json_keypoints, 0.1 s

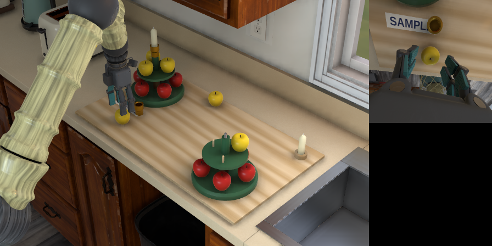R 770 -12 997, 0 -1 -100, -38 -92 0, 64. Camera -479 -1105 2112, 67 45 -59, 55 -84 -2
{"arm": {"points": [770.3, -11.8, 1116.7, 786.4, 26.6, 996.5, 754.2, -51.4, 996.9]}}

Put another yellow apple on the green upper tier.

{"arm": {"points": [770.2, -12.1, 1114.9, 786.4, 26.5, 994.8, 754.3, -51.5, 995.0]}}
